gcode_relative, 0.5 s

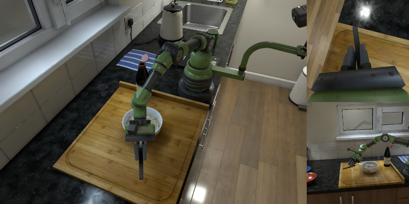R 532 -53 126, 64 29 -71, 42 -91 1, 14. Camera 901 149 756, -67 -29 -68, -39 92 0

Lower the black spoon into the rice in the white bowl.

G91 G1 X-46.7 Y2.6 Z7.8 A1.5 B-2.5 C13.2 S8.1
